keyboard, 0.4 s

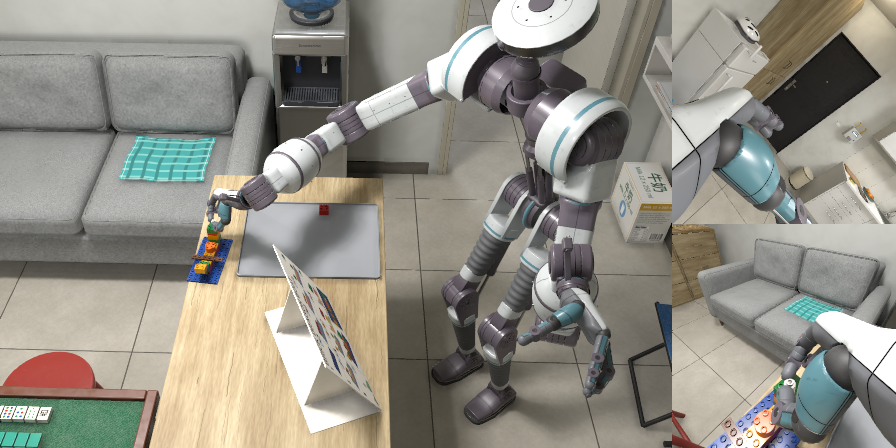R -375 1509 1607, -46 87 -17, -37 -1 93, 2, tips 24 41 133, 27 71 136, 9 56 79. L 416 1092 795, -71 16 -69, -70 0 71, 119, tips 21 14 152, 30 -130 154, 6 -130 154. Base. Camera 1616, 0 68 73, 100 0 0

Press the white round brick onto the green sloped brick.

R> f6 j1 x2
